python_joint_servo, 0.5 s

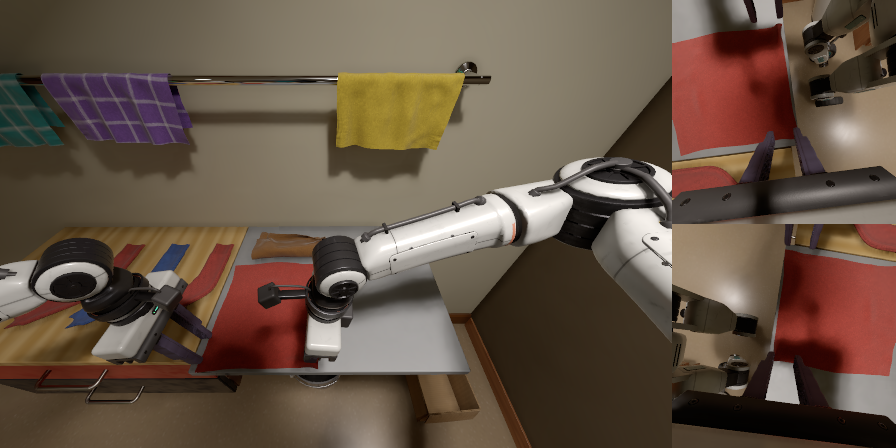R joints 91 13 -105 112 83 -64 10, 325 49 819, 0 20 -98, 100 1 0, 35. L joints 53 78 -66 131 82 -77 -38, 322 274 819, 1 -17 -99, -100 -1 0, 35. Torso joints 323. Base. Head 0 42. Camera 153 0 1299, 74 0 -67, 0 -100 0
right.servo_j([1.590, 0.227, -1.838, 1.960, 1.454, -1.122, 0.173])
right.gripper.move(0.035)
left.servo_j([0.924, 1.360, -1.158, 2.281, 1.432, -1.350, -0.669])
left.gripper.move(0.035)
torso.move(0.323)
base.move(0.000, 0.000, 0.000)
head.move(0.002, 0.733)

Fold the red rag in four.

right.servo_j([1.538, 0.195, -1.887, 1.935, 1.388, -1.104, 0.200])
left.servo_j([0.921, 1.341, -1.268, 2.277, 1.332, -1.293, -0.636])
